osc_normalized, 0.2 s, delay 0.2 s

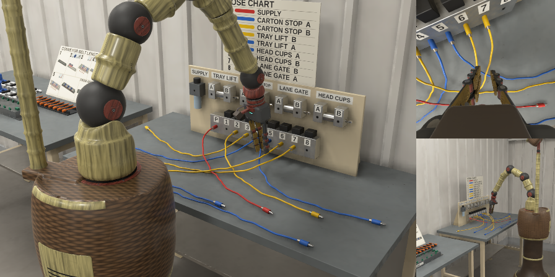R 599 -276 113, 17 -11 -98, -56 -83 -1, 25. Base. Camera -930 -726 805, 85 37 -38, 39 -92 -2

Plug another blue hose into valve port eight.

[-0.176, 0.047, -0.018, 0.010, 0.007, -0.228, 0.63, 0.000, 0.000, 0.000]
